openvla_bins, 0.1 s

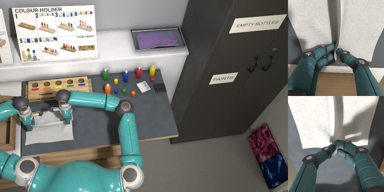R -412 127 1646, -12 53 84, -20 -84 50, 0, tips 0 -8 147, 12 7 148, -12 10 147. L -608 163 1630, -11 54 83, 19 84 -52, 0, tips 0 8 147, 12 -10 148, -12 -8 148. Base. Camera 1526, 11 -55 -83

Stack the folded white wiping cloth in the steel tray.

128 128 128 128 128 128 0 128 128 128 128 128 128 128 128 128 128 128 128 128 128 128 1 128 128 128 128 128 128 128 128 128 128 128 128
